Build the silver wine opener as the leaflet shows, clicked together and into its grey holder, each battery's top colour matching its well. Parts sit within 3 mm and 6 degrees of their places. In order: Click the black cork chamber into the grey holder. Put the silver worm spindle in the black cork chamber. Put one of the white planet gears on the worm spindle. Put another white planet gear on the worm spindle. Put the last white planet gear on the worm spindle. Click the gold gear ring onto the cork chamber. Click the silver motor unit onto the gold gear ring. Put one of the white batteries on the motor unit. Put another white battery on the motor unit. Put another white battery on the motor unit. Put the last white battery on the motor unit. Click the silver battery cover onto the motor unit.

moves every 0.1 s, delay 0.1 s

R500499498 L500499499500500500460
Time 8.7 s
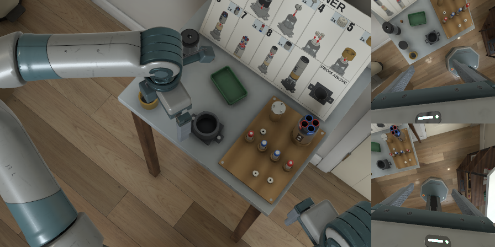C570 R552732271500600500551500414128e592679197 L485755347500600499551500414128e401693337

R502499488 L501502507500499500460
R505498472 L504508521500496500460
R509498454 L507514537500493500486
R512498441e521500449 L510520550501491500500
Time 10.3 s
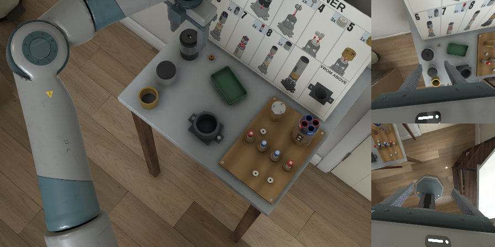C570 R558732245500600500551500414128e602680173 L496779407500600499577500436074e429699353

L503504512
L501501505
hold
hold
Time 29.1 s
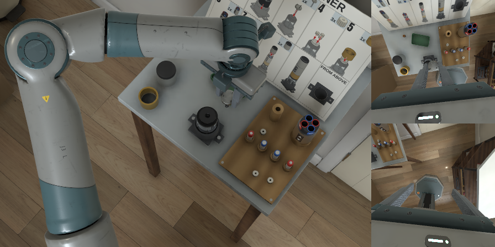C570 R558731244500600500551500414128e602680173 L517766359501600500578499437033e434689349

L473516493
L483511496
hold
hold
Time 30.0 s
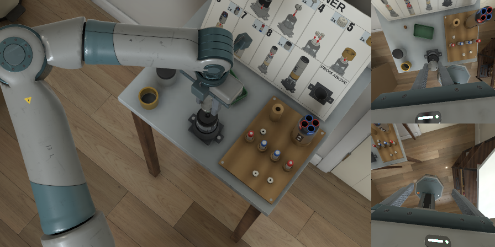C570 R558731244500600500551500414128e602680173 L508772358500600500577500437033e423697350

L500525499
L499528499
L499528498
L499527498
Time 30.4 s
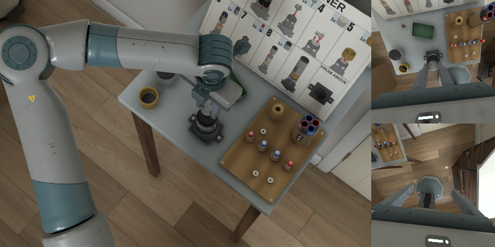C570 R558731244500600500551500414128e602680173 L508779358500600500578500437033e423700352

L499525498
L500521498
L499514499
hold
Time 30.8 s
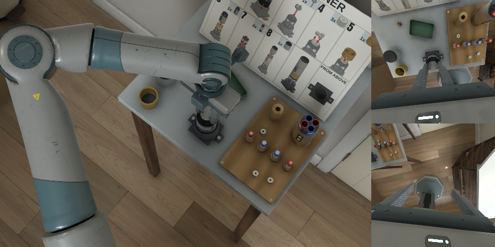C570 R558731244500600500551500414128e602680173 L508787358500600500577500437033e424703353

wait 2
L500499498
hold
L500499498500500500514
hold
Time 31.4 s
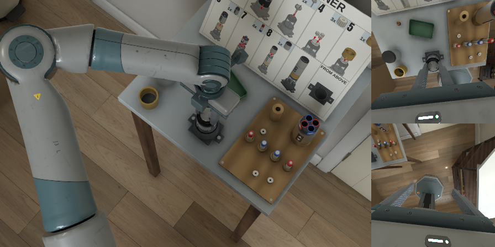C570 R558731244500600500551500414128e602680173 L508788358500600500578500437033e424704353

hold
hold
L499499499
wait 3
L500486499
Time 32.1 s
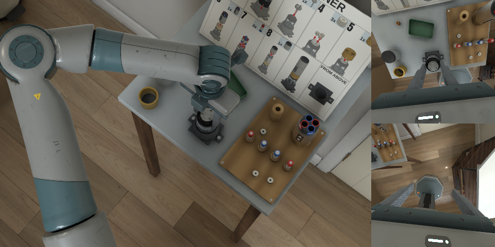C570 R558731244500600500551500414128e602680173 L508788358500600500577500437047e424704354

L502474499
L509468498
L517471496500500500483
L530484496
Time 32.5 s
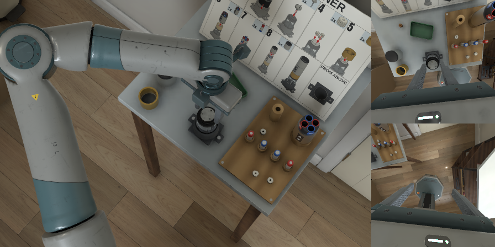C570 R558731244500600500551500414128e602680173 L509782358501600500578499437047e424701352

L543499495
L553515494
L558527493
L557536493
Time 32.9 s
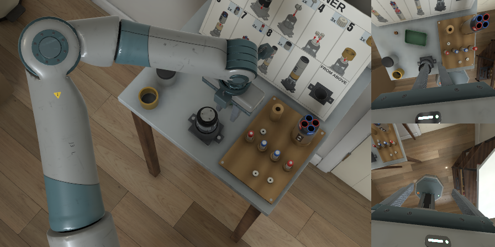C570 R558731244500600500551500414128e602680173 L522782357499600500578500437030e437693352

L554542493501500499500
L548544494
L540543495
L529538496
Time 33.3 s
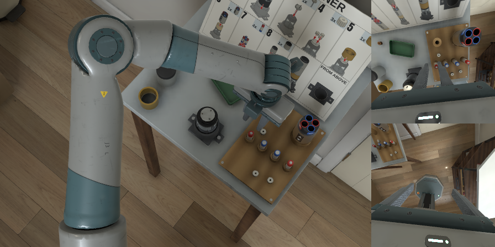C570 R558731244500600500551500414128e601680173 L538794355499600500578501437030e458692353

L519531497
L510522498
L505513498
hold
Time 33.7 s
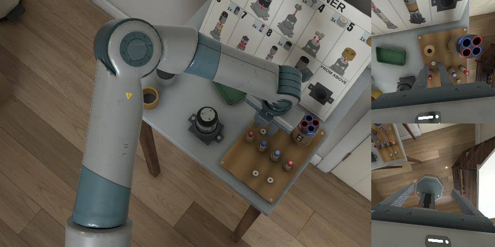C570 R558731244500600500551500414128e601680173 L544804355499600500578501437030e469695353

hold
hold
hold
L499506499
L499513499
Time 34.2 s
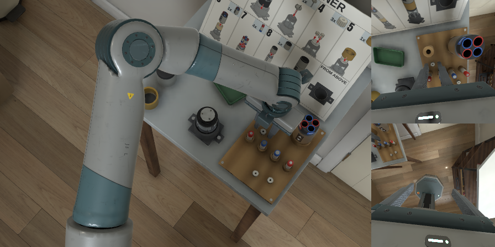C570 R558731244500600500551500414128e601680173 L545805355500600500578500437030e470696354

L499516499
L500514499
L500509499e504510504
Le502507503
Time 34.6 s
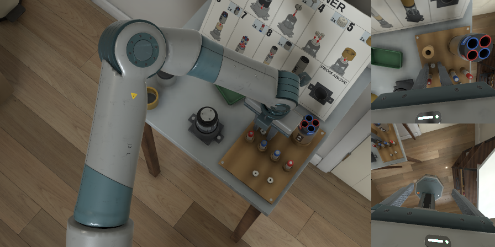C570 R558731244500600500551500414128e601680173 L545810355500600500578500437030e471698354

hold
hold
hold
L500498499500500500470
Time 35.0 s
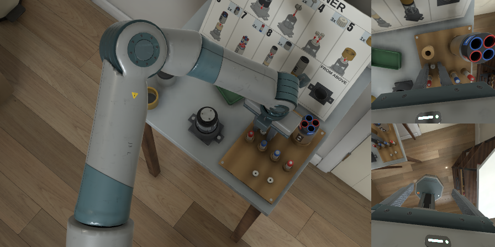C570 R558731244500600500551500414128e601680173 L544811355500600500578500437030e471699355

hold
hold
hold
hold
hold
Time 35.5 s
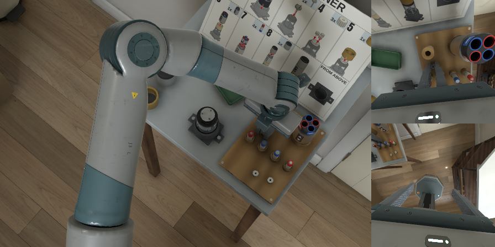C570 R558731244500600500551500414128e601680173 L545811355500600500578500437013e471699355

L499485499
L497470499
L493453499
L486443500
L476441502
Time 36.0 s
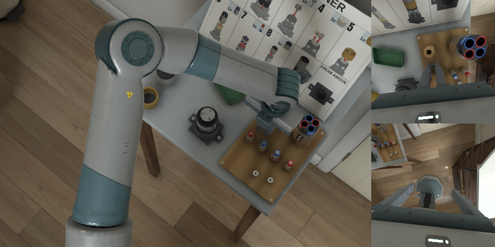C570 R558732244500600500551500414128e601680173 L544804355500600500578500437013e468696354

L466444504
L455453506
L446463507
L441475508
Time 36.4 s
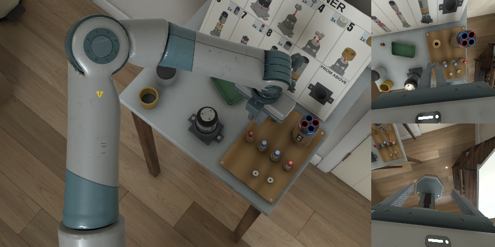C570 R558731244500600500551500414128e601680173 L535787356501600500578500437013e454691352

L441486508
L447495507
L456500506
L469503503
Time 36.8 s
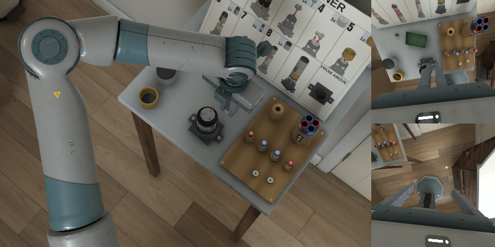C570 R558731244500600500551500414128e602680173 L518781359501600500578499437013e434695352

L480503502
hold
hold
hold
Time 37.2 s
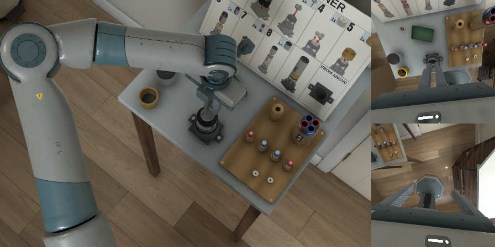C570 R558731244500600500551500414128e602680173 L510782360500600500578500437013e426700352

hold
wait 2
L499500498
L499502498
L499504498
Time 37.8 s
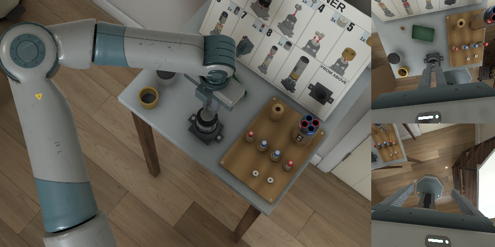C570 R558731244500600500551500414128e602680173 L510783360500600500578500437013e426700352

L500505499
L500505499
L500505499e502506503
L500505499e502506503
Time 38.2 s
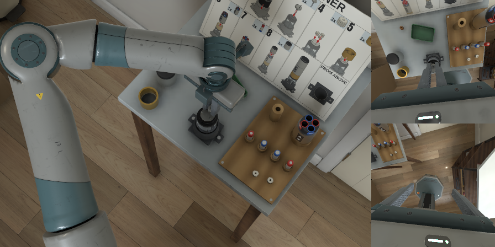C570 R558731244500600500551500414128e602680173 L510784360500600500578500437013e426700353

L499506498e502505503
hold
L500502498
hold
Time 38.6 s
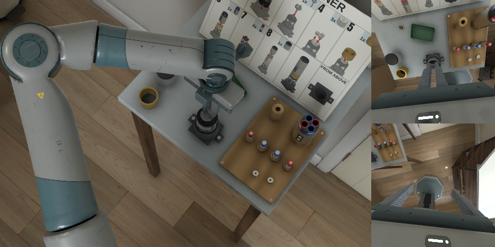C570 R558731244500600500551500414128e602680173 L510786360500600500578500437013e426702354

hold
hold
L499499499500500500510
hold
hold
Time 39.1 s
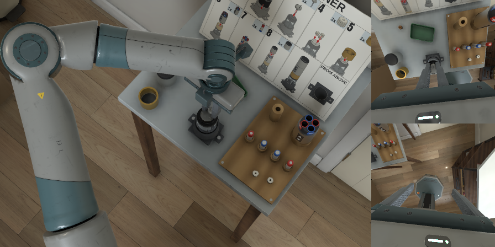C570 R558731244500600500551500414128e602680173 L510786360500600500578500437023e426702354

hold
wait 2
L501488497500501500500
L503477495
L508474488500504500500
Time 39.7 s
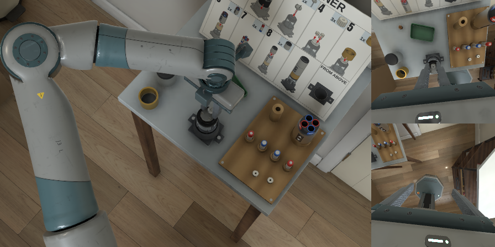C570 R558731244500600500551500414128e602680173 L510785360500600500577500437023e426702354

L515479480500507500507
L523493469500512500500
L531507460500516500500
L536519454500518500500
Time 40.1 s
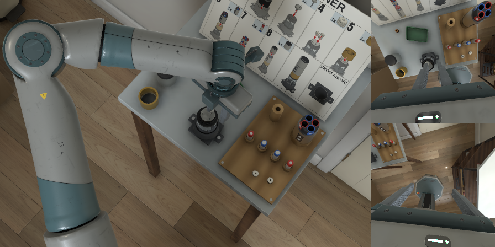C570 R558731244500600500551500414128e602680173 L515780354500600500572500431030e430696352

L538528452500518500500
L537535452500518500500
L536539453499518499500e560498502
L533540456499517499500e559503502
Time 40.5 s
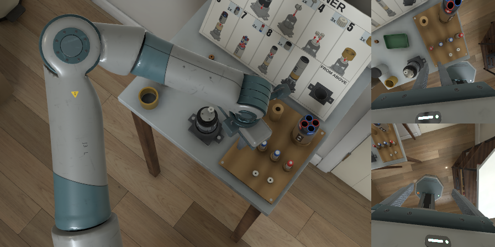C570 R558731244500600500551500414128e602680173 L526788341499600501558501418030e446690352

L530539460499515499500e556507501
L524535468499510499500
L518530475499506499500
L511522484
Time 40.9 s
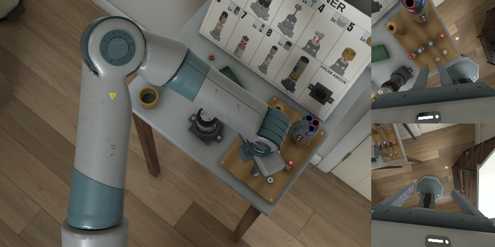C570 R558732244500600500551500414128e601680173 L535800329499600500545501411030e463691352

L506514490
hold
hold
hold
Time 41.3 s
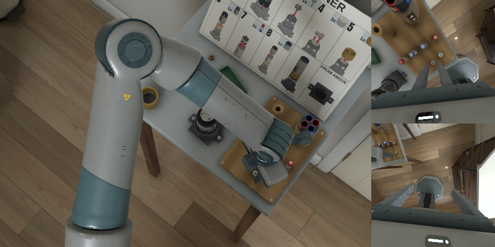C570 R558731244500600500551500414128e601680173 L537805326500600500544500410030e470692352

hold
L500506499
L500513499
L499516499
L499514499
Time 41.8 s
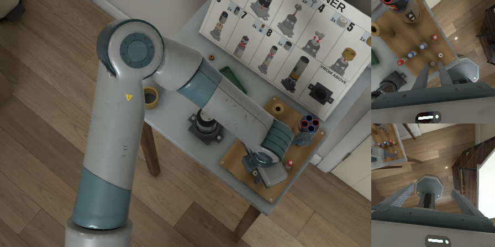C570 R558731244500600500551500414128e601680173 L538808326500600500544500410030e470693352

L499509499
hold
hold
hold
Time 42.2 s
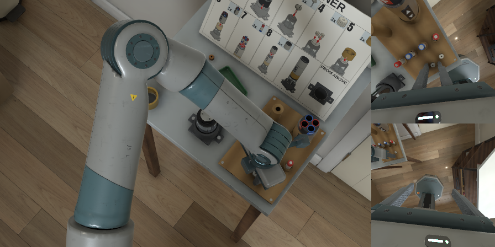C570 R558731244500600500551500414128e601680173 L537811327500600499544500410030e472695353

L500499499
L500499499501500500470
hold
hold
hold
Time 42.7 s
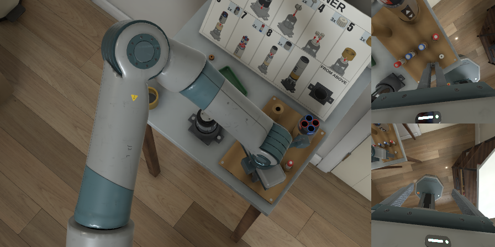C570 R558731244500600500551500414128e601680173 L537811327500600500544500410013e472695352

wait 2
L499485499
L498470500
L494453504500501499500
L488444510500502500500
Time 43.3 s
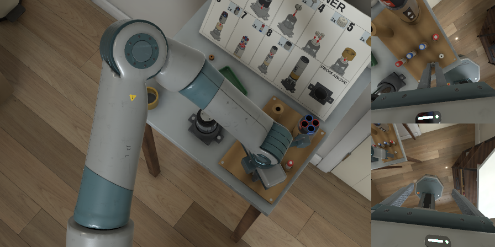C570 R558732244500600500551500414128e601680173 L537808327500600500544500410013e471693352

L479442517500503500500
L472446525500505501500e446496501
L464454532500506501500e440507504
L458463537500507501500e438517506
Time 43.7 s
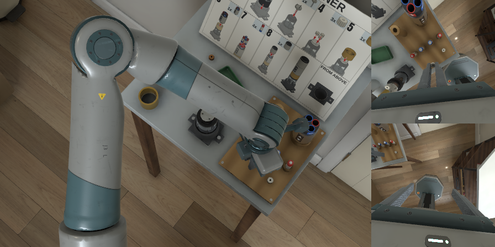C570 R558731244500600500551500414128e601680173 L533791331501600500541500409013e457689351

L453473541500507501500
L451481543500507501500
L452489543501507501500
L454496540501507501500
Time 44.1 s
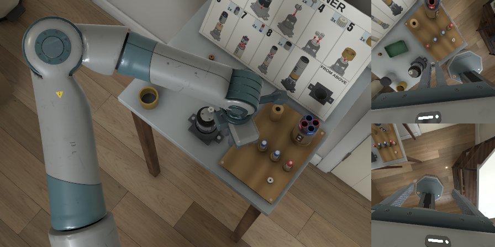C570 R558731244500600500551500414128e601680173 L520781343501600499534499406013e436696353

L461501535501506501500
L468504528
L478505519
L486505511501501501500
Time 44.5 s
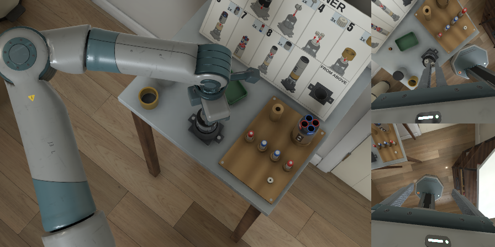C570 R558731244500600500551500414128e602680173 L507781355501600499528499404013e421707354

L493503505
hold
hold
hold
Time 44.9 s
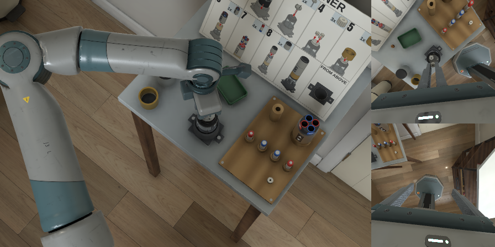C570 R558731244500600500551500414128e602680173 L504782358500600500527500404013e418711354

hold
hold
L500501499
L500503499
L500505499
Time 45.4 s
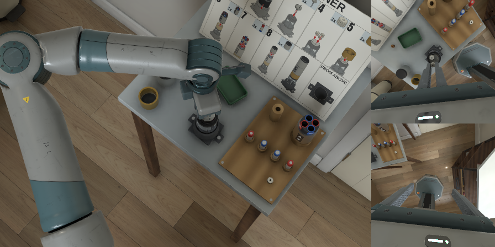C570 R558731244500600500551500414128e602680173 L504783358500600500527500404013e418711354

L499505498
L499505498
L499505498
L500506499
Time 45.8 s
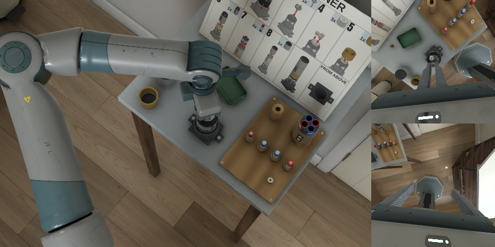C570 R558731244500600500551500414128e602680173 L504784358500600500527500404013e418711354

L500505499
L500504499
hold
hold
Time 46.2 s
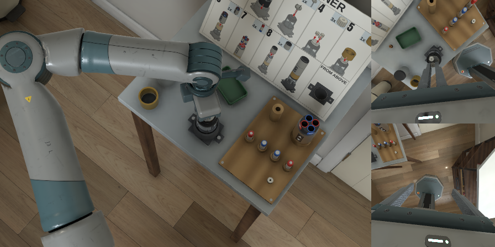C570 R558731244500600500551500414128e602680173 L504786358500600500527500404013e419712355

hold
L499500499500500500510
hold
hold
L500498498
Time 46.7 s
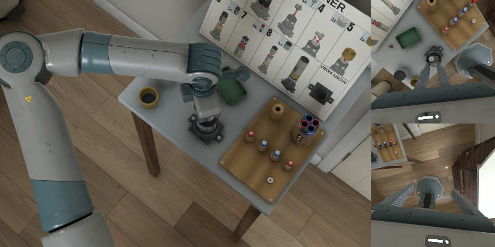C570 R558731244500600500551500414128e602680173 L504787358500600500527500404023e418712355

hold
L500498498
hold
hold
L500488498e503497500
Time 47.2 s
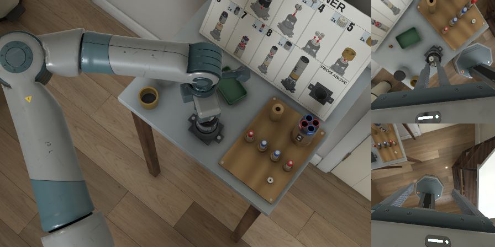C570 R558731244500600500551500414128e602680173 L504786358500600500527500404023e419712355

L503478495500498500500e505489498
L511474489500494500500e513478497
L520478481501490500507e524468496
L531489472500485500500e537461496
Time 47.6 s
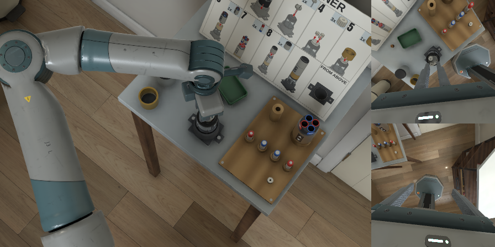C570 R558731244500600500551500414128e602680173 L505781357500600500530500405023e419710354

L539501465500481500500e548459496
L545511460500478500500e557460496
L547519458500476500500e564465496
L548524457500476499500
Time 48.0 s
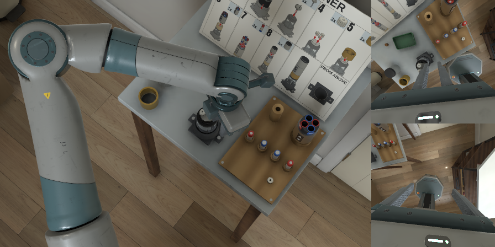C570 R558731244500600500551500414128e602680173 L517781347499600501548501412030e432697353

L548528457499476499500
L548532456499476499500
L547534457499477499500
L544535460500478499500e571503495
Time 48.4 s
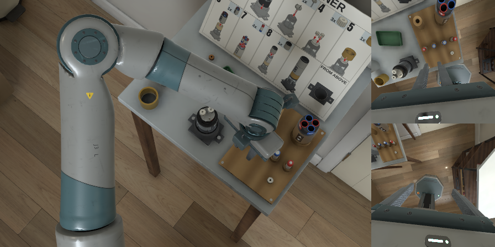C570 R558731244500600500551500414128e601680173 L532790335499600501569501428030e453688351

L540535464500481498500e562512498
L532532470499486498500
L525527477
L515520485
